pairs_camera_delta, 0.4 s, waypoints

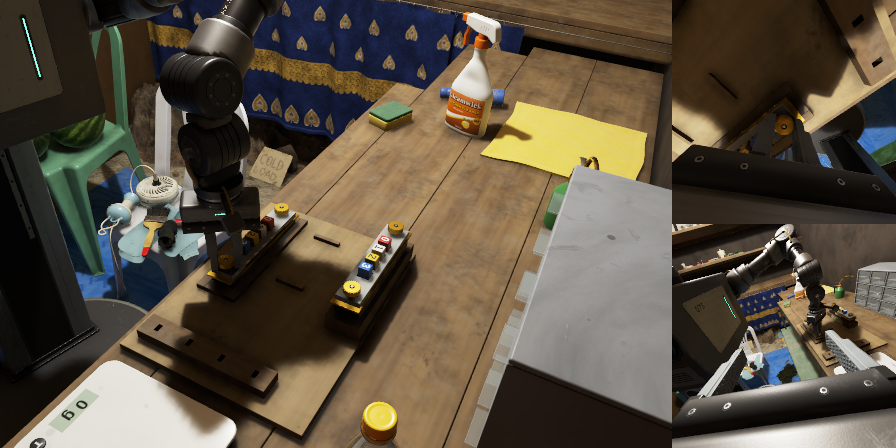R -513 -36 534, 60 -30 74, 78 43 -46, 110. L -172 55 881, -5 79 61, -99 6 -15, 24. Camera 655, 5 -79 -61

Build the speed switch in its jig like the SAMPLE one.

R: position x=+0 y=+0 z=+0 | L: position x=+0 y=+0 z=+0 rotation rx=-2.4 ry=+41.8 rz=+32.6 grip=-24
